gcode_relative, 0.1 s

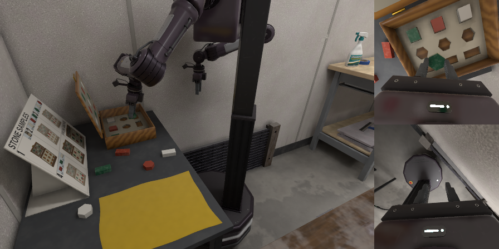R 174 -197 917, 0 0 -100, 0 -100 0, 44. L 424 170 912, 22 6 -97, 26 -96 0, 39. Base. Camera -116 992 1393, 25 -83 -50, -96 -29 -1

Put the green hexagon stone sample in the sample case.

T2 G91 G1 X18.9 Y-13.3 Z-0.2 A0.0 B0.2 C-0.7 S33.2
